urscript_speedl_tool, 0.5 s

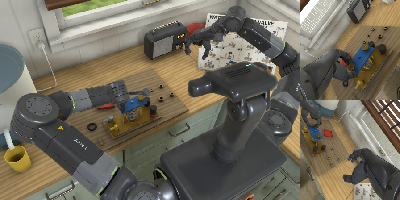R 227 692 865, 1 100 1, -88 0 48, 52, tips 15 13 124, 24 80 125, 6 81 125, -10 40 66, -22 39 60. L -78 842 698, -1 100 0, 11 0 -99, 26, tips 15 -26 124, 24 -67 125, 6 -67 125, -10 -41 66, -21 -39 59. Base. Camera 994, 3 75 66, 100 -5 0

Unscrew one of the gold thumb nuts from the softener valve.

speedl(in_tool([-0.001, -0.001, 0.000, 0.00, 0.00, 0.00]), a=5) # right
rq_move(116) # right
set_thumb([0.000, 0.000, 0.000]) # right
set_index([0.000, 0.000, 0.000]) # right
set_middle([0.000, 0.000, 0.000]) # right
set_ring([0.000, 0.000, 0.000]) # right
set_little([0.000, 0.000, 0.000]) # right
speedl(in_tool([0.000, 0.001, -0.001, 0.00, 0.01, 0.69]), a=5) # left
rq_move(234) # left
set_thumb([0.000, -0.012, -0.002]) # left
set_index([-0.001, 0.013, -0.001]) # left
set_middle([0.000, 0.009, -0.002]) # left
set_ring([0.000, 0.000, 0.000]) # left
set_little([0.000, 0.000, 0.000]) # left
set_base([0.000, 0.000, 0.000])
